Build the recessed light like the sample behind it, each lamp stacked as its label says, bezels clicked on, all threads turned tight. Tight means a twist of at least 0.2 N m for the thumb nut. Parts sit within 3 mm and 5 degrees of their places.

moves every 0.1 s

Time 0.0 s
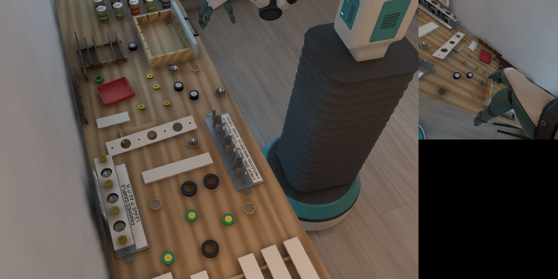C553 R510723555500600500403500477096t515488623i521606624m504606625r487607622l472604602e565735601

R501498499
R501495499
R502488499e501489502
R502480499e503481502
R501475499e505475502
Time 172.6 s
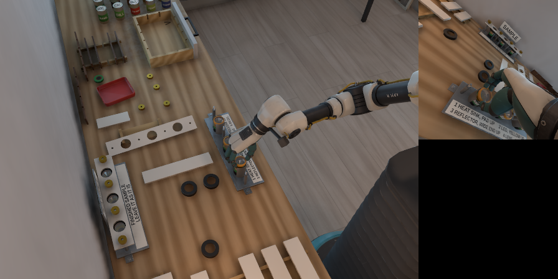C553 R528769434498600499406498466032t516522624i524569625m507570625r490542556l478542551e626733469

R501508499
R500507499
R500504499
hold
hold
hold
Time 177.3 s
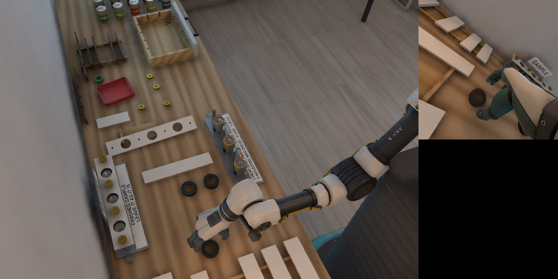C553 R503775365498600499406498466073t515502624i523591625m507591626r490541566l479539560e603733394

R501510500t500505500i500495500m500495500
R501521500
R502525500i500495500m500495500
R501519499i500499500m500499500
R502513499t500508500i500496500m500496499r500500499l500500499
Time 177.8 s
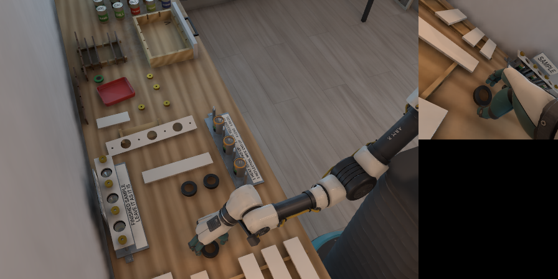C553 R503784365499600499406498466064t515507624i523586625m507586626r490541566l479539560e603733394

R501507500t500503500i500498500m500498499r500499500
R501503500t500510499i500494500m500494499r500500498l500500498
Rt500498500i500501500m500501500r500500501l500500501
Rt499498500l500500501
Rr500500501
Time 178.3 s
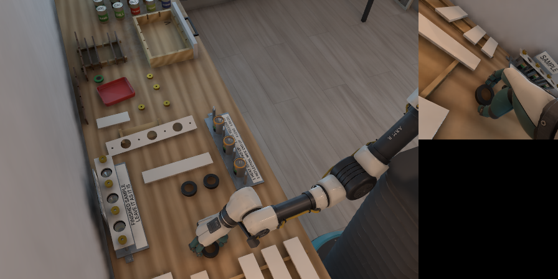C553 R503786365498600499406498466057t515511624i523583625m507584625r490540566l478539559e603733394

Rt499497500
Rt500505500i500495500m500495500
hold
Ri500495500
Ri500495500m500495500
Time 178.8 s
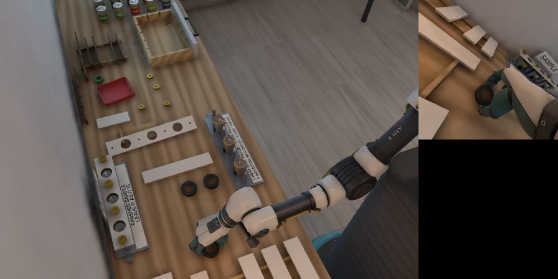C553 R503786365499600499406498466053t516512624i523580625m507580625r490540566l478539560e603733394

Rt499505500i500495500
Rt499500500i501500500m500496500
Ri500501500m500499500
Rt500510499i500496499m500497499r500500499l501500499
Rt501521497i499490498m500492498r500500497l501500497
Rt502529495i499487498m499489497
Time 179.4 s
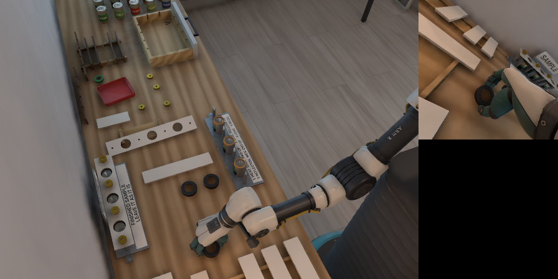C553 R503786365499600500406499466049t515512624i524576625m507576625r490540565l479539559e602733394

R502496500r500500497l501500497
R502488500t502528495i499487498m499488497r500500497l501501497
R501474499i499485498m500488497
R501458499r500500497l500500498
R503449504r500500497l500500498
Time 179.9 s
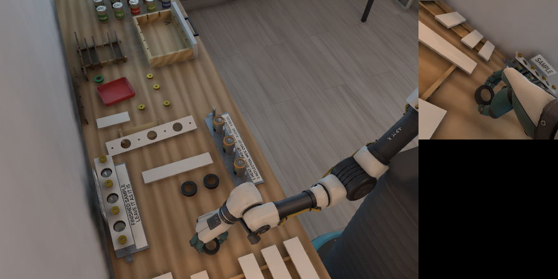C553 R503780365498600499406498466047t516514624i524576625m506575625r490540561l479540555e603733394

R507446514
R512457528
R517473543i498486497r500501498l500501498
R520489552
R521495556
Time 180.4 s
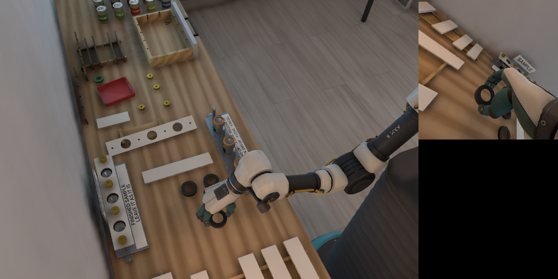C553 R508760378498600499406498466047t515513624i524576625m506575625r490540558l479540552e606738404

R521498556r500501499l500501499
R522498556
R522498555
R521499555r499502499
R521499556
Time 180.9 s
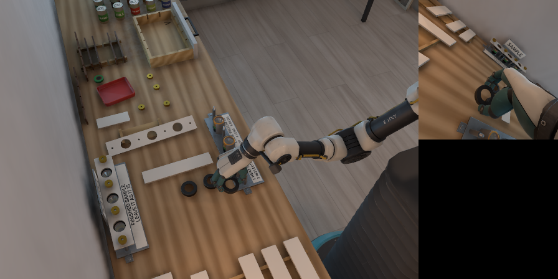C553 R519760409498600500406498466047t515513624i524576625m506575625r490542556l478542551e614743434

R521498555
R520501552
R518508546
R513513532
R507515517
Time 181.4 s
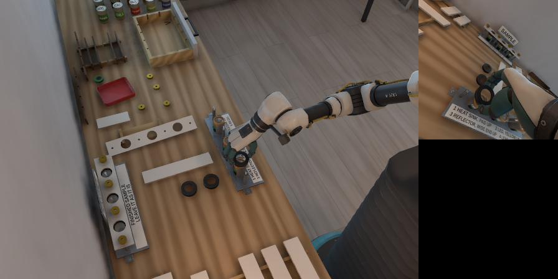C553 R528763433498600499406498466047t515513624i524576625m506575625r490543556l478542551e624732470

R502512504
hold
R500501499
hold
hold
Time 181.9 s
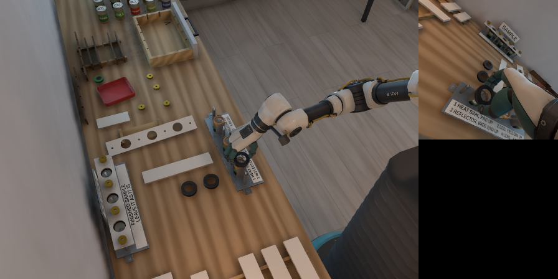C553 R528767434498600499406498466047t515513624i524576625m506575625r490543556l478542551e626731471

hold
hold
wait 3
R500499498
hold
hold
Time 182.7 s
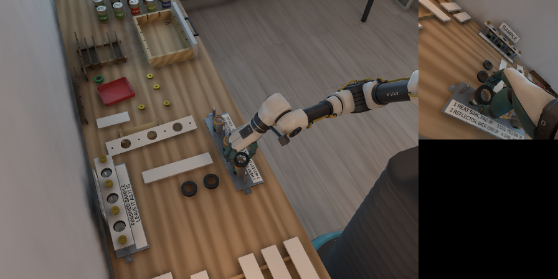C553 R528767434498600499406498466047t515513624i524576625m506575625r490543556l478542551e626732471

hold
R499502499498500498500
R498506499495500496500
R498507499
R499507499
R500506498
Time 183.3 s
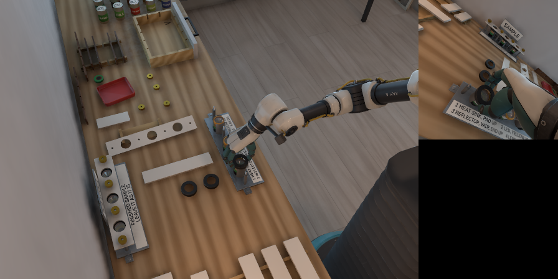C553 R527770434502600495406500466047t515513624i524576625m506575625r490543556l478542551e625732470

R500506499
R500504499
hold
hold
R501501499t502534492i498483497m500486497
R501504499t505549482i497475493m499478493r500500501l500500501
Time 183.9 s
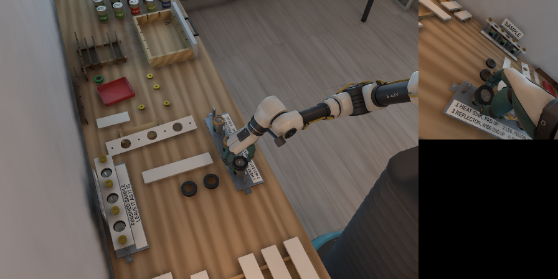C553 R527772434502600495406500466047t515513624i524576625m506575625r490543556l478542551e625733469

R501507499t506554478i497472492m499476491
R501510499t506555477i497471491m499474490
R500512499r500500499
R500515499i498471491l501500499
R500516499
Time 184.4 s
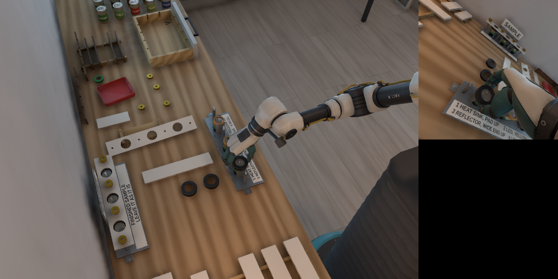C553 R527772433501600495406499465045t514514624i522575625m505574624r490543556l478542551e625734468

R501517500
R501517500
hold
hold
hold
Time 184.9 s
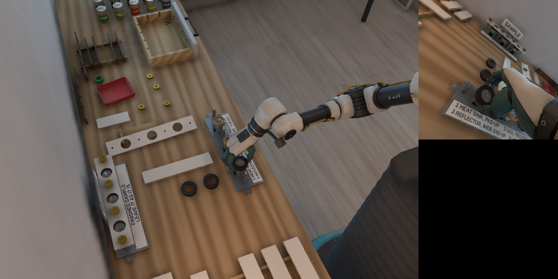C553 R527773434500600495406499466045t514512624i524573625m505572624r490543556l478542551e625734467

R502508499
R502501499
R502498499
R502496499
R502495499
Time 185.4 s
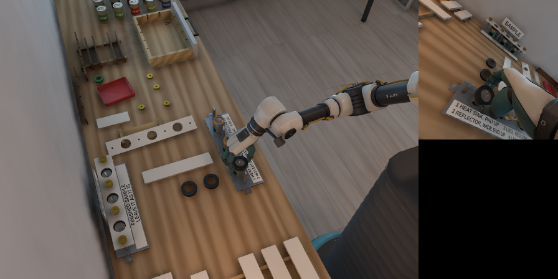C553 R527772434502600495406500466045t514513624i524574625m505573624r490543556l478542551e625733469

hold
R501496498
hold
hold
Rt503531493i498485497m500487496
Rt501500500i500499500m500499500
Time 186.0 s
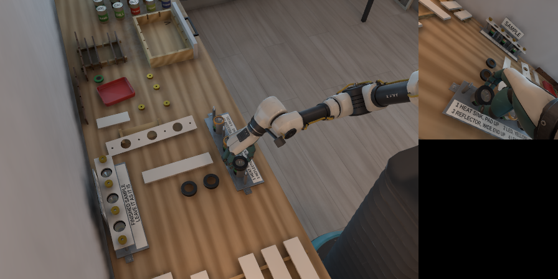C553 R527772434502600495406500466046t514513624i524575625m505574625r490543556l478542551e625733469

Rt500498500i500502500m500502500
Rt500496500i500504500m500504500
Rt500492499i500510500m500510500r500499502l500499501
Rt501486499i500518500m501519500r500497503l500498505
Rt501492499i500511500m501513500r500498506l500499504
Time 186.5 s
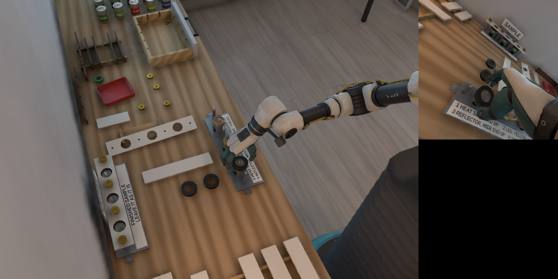C553 R527771433502600495406500466074t515500624i524590626m505589625r490541558l478540553e625733469

Rt501498500m501506500r500499504l501498504
Rt500503501l501499504
Rr500501504l501499504
R500494499l500501503
R499487499t500501500l500500502
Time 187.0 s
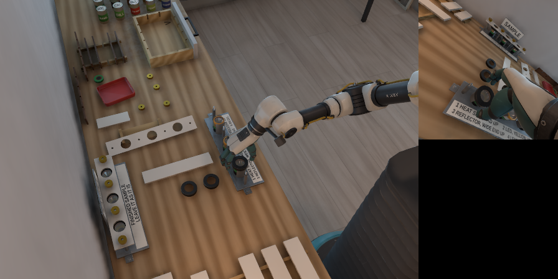C553 R527771433502600495406500466074t515502625i524591625m506591625r490541564l479539559e625733469

R493477496500502500500r500500502
R482470492501506500500
R468472487501512501500r500499501
R455483482502516501500
R448493478502519501500
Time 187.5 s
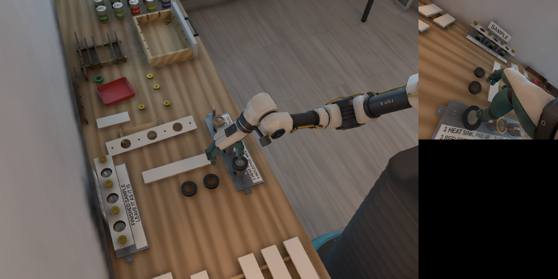C553 R513760429500600496402500482073t515502624i524591625m506591625r490540566l478539560e614736456

R445498475502520500500
R447502476503520501500
R450506478503518501500
R457515481503516502500
R469527487502512502500
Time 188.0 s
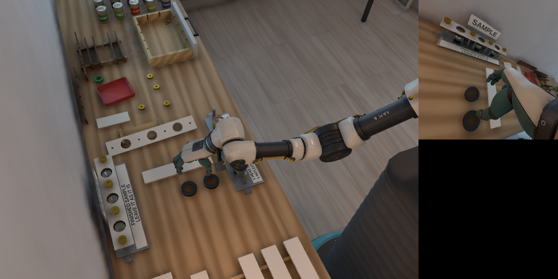C553 R488764418499600499401499513073t515502624i524591625m506591625r490540566l478539560e593730423

R482533492502507501500
R492528497501503501500
R498517499
R502509500
R502503499
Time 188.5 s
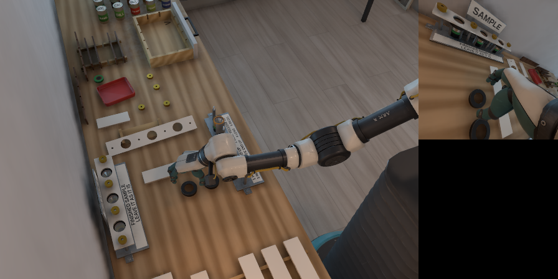C553 R485775417498600500401498517073t515502624i524591625m506591625r490540566l478539560e590727417

hold
hold
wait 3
R503498501
hold
R502498501
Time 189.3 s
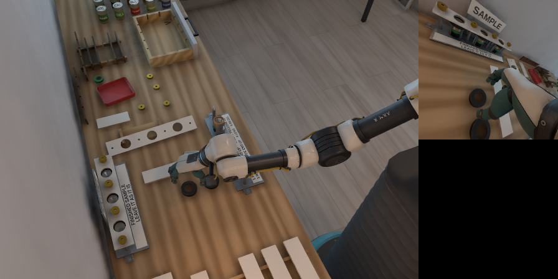C553 R485775417498600500401498517073t515502624i524591625m506591625r490540566l478539560e590728418

hold
hold
hold
R501509499t500505500i500495500m500495500
R501520498
R502524498i500495500m500495500
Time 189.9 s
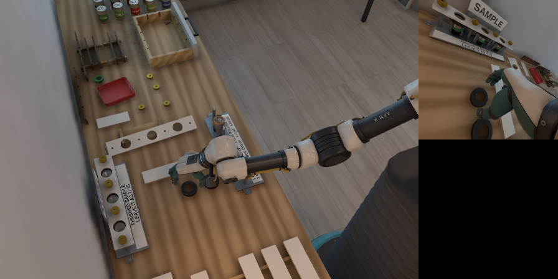C553 R485779417499600500401498517066t515506624i524587625m506587625r490540566l478539560e590728417

R501519499t500504500
R501513500t501519499i499490500m500491499r500500498l501501498
R502508500t500507500i500496500m500496500r500500499l501500500
R502503499t500497500i500501500m500501500r500500501
Rt500492500i500504500r500500501l500500501
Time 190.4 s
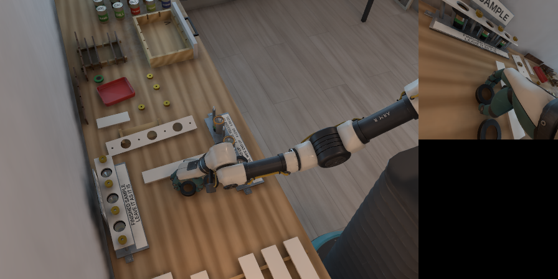C553 R485786417498600500401498517052t515515624i524582625m506582625r490540565l479539559e589727416

Rt500492500r500500501
Rt500492500
Rt500493500
Rt500504500i500495500m500495500
Rt500505500
Ri500495500m500495500
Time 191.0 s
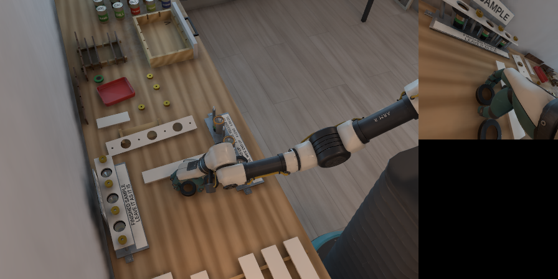C553 R485786417498600500401498517056t515510624i523581625m506581625r490540566l479539559e589727416

Rt500505500i500495500m500495500
Rt500505500i500495500m500495500
Rt500501500i500495500m500495500
Ri501500500m501500500
Rt501511499i500496499m500497499r500500499l500500499
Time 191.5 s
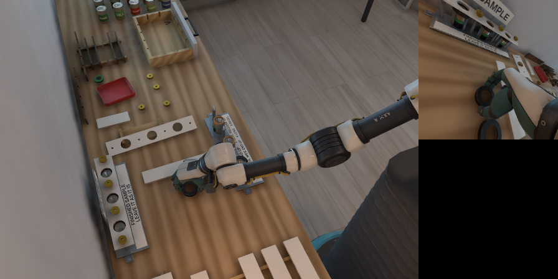C553 R485786417499600500401499517051t515510624i524577626m506577625r490540566l479539559e589726416

R502500500t501522498i499492499m500492498r500500497l500500497
Rt502529495i499488498m499488497l501500497
R501495500r500500497
R501487500t502529494i499486497m500487496r500500497l501501498
R501472500l501500498
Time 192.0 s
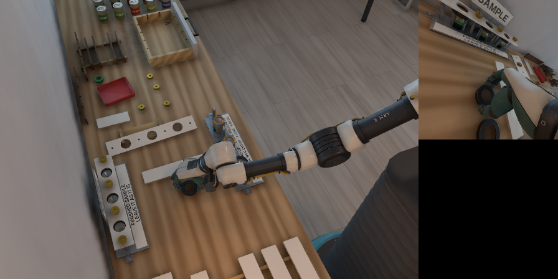C553 R485783417499600500401499517047t515514624i524575625m506576625r490540562l479540556e589727416

R502456500m500486496r500500497l500500498
R506446505500498500500r500500497l500500498
R514445514500495500500
R524457526500491500500r500501497l500501498
R534476538500486500500
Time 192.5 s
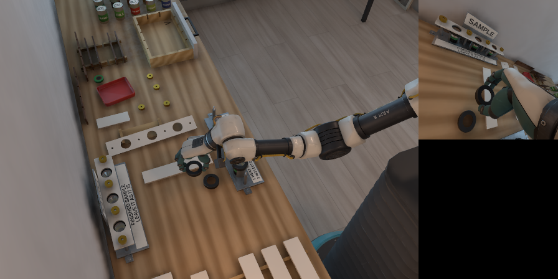C553 R491761424498600500400498509047t515514624i525575625m506575625r490540558l479540553e593731425

R539490545500483499500
R542496547500482499500r499501499l500501499
R542498547500482500500
R543499547500482500500
R540502544500483499500t503528494i498486497r500502499l500501499
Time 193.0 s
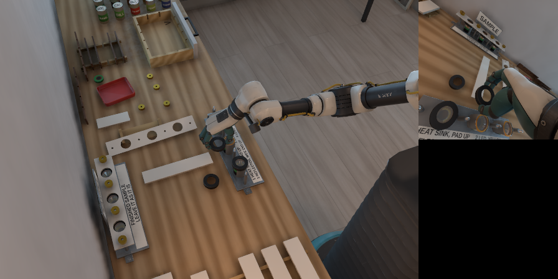C553 R509760445497600500402497482047t515514624i525575625m506575625r490541557l478541551e611730463

R536507539500485499500
R527513529499488499500
R515515515
R505512505
hold
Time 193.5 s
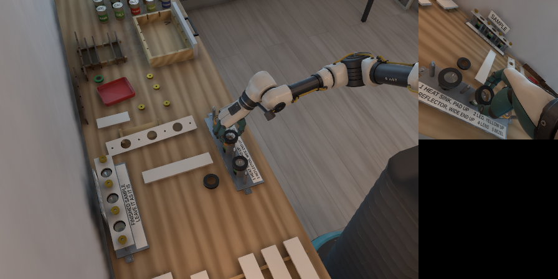C553 R520766457498600499406498466047t516514624i524575625m506575625r490543556l478542551e621715484

hold
hold
hold
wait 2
R500499498
hold
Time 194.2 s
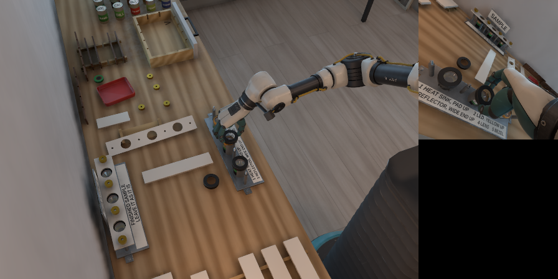C553 R520767457499600499406498466047t516514624i524575625m506575625r490543556l478542551e621716484

R500499499
hold
hold
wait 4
R499502499
R498505499
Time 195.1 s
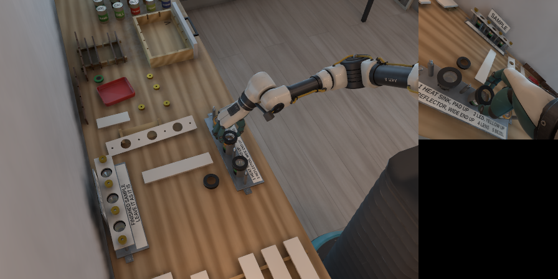C553 R519768457499600499406498466047t516514624i524575625m506575625r490543556l478542551e621716484

R499507498
R500507499
R501507499
R501506499
R501503499
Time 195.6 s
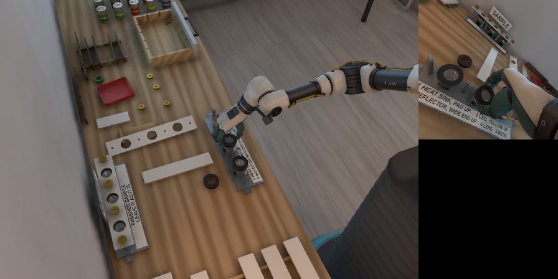C553 R519772457499600499406498466047t515514624i524575625m506575625r490543556l478542551e621720481

hold
hold
R500501499t502533492i497483496m500484495
R500503499t504549482i497474493m500476491l501499501
R501506499t505553478i497472491m500474490
R501509499t506555477i497471491m499473490
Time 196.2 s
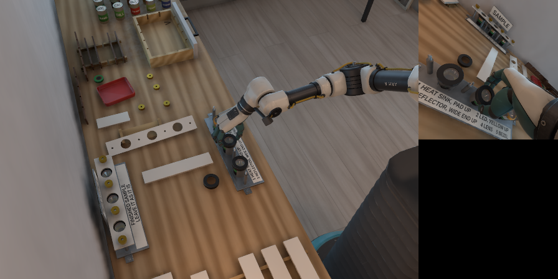C553 R519772457498600500406498466045t515514624i525575625m507575625r490543556l478541551e621721480

R501512499i496471491
R501514499l500501500
R501515500500500499500
R501517500
hold
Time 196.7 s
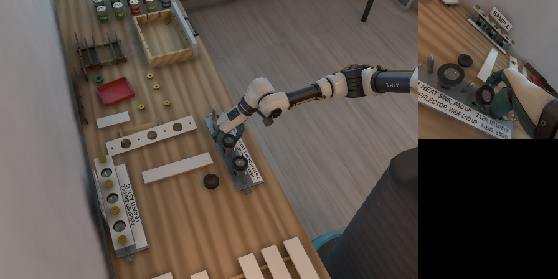C553 R519773457497600500406497465045t514514624i524574625m504574625r490543556l478542551e621722479

R501517500
hold
hold
hold
R502508500
R502501500
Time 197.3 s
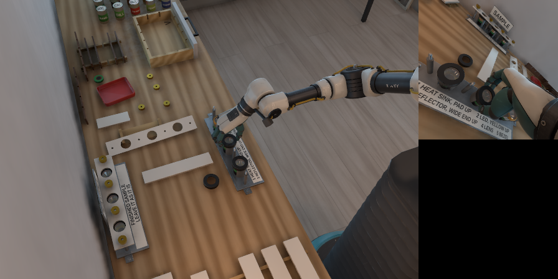C553 R519773457497600500406497465045t514513624i524573625m504573624r490543556l478542551e621722478

R501498500
R501495500
hold
hold
R501496499t504544487i498479495m501480493
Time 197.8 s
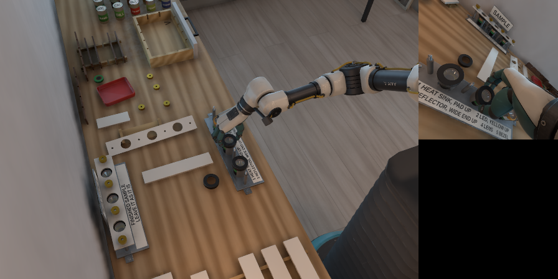C553 R519772457498600499406498466045t515513624i524574625m505574625r490543556l478542551e621721480

Rt501516498i499493499m501493498
Rt500499500i500501500m500501500
Rt500497500i499503500m499503500
Rt500495500i500505500m499504500
Rt500487499i500516500m500516500r500498503l501498503
Ri500516500m501515500r500499503l500499503
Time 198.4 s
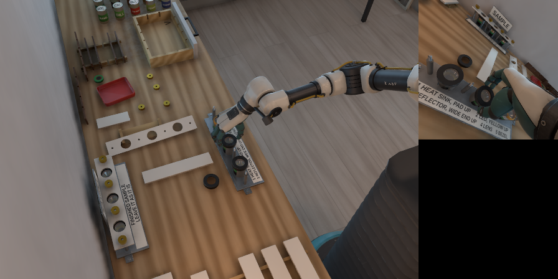C553 R519771457498600499406498466060t515506624i524582626m504581625r490543557l478542552e621720480

Rt500494500i500509500m502510500r500498507l501498505
R501498499t500501501r500500504l500499502
R500491498500499500500r500499503l500500502
R500483497500498500500t500503500r500500502l500500502
R496474490500494500500r500500502
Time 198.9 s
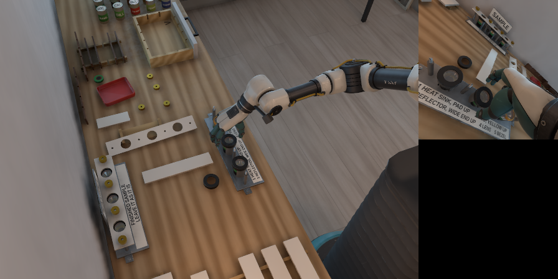C553 R519769456498600499406498465074t515502625i524591626m506591625r490541563l478540556e621719482

R493471482500489500500r500500502
R489476474500485500500r500500502l500500501
R487486469500482500500l500500501
R486494467500481500500r500499501
R486497467500480500500
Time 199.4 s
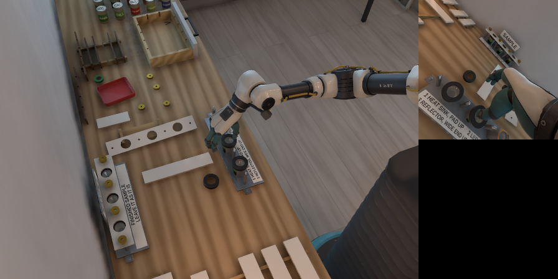C553 R513760445499600499418498443073t515503624i524591626m506591625r490541566l478540558e611722473

R486499468500481500500l501499501
R486500468500481500500
R486505468500481500500
R487512469500481501500
R490523473500484501500
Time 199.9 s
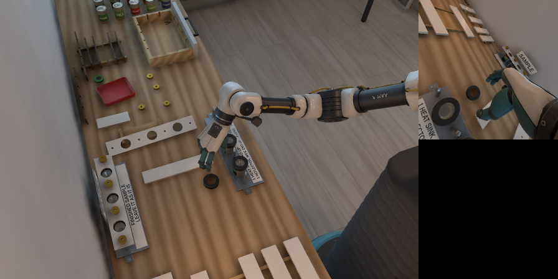C553 R506763429499600498441498419073t515503624i524591626m506591625r490540566l479539559e597726453

R494530481501489500500
R497528490501494500500
R500518497
R501509500
hold
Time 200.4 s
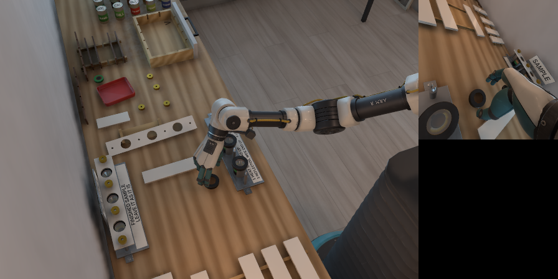C553 R504774424499600499450499413073t515503624i524591626m506591625r490540566l479539559e593726444

R501500500
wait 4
R502498499
hold
R502498499
hold
hold
R502509500t500505500i500497500m500495500
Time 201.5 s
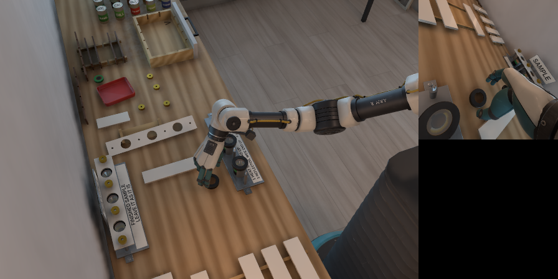C553 R504775424499600499450499413073t515503624i524591626m506591625r490540566l479539559e593726444

R502520500
R502525499t500505500i500497500m500495500
R501519499t500503500i500496500m500497500
R501512499t500504500i499499500
R501507499t501517499i499493500m500492499r500501498l500500498
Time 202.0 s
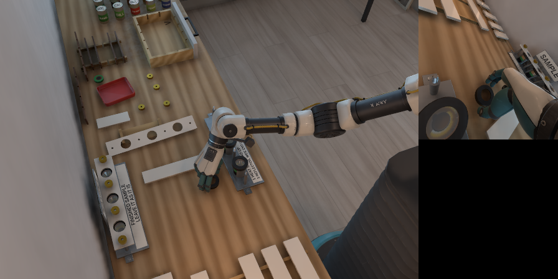C553 R504785424499600499450499413061t515509624i524586626m506585625r490540566l479539559e593727441

R501503499t500506500i500498500m500497500r500501500l501500500
Rt500497500i500499500m500501500r500500501l500500501
R502500499t499493500m500504500l500500501
Rt500492500
Rt500492500m500501500
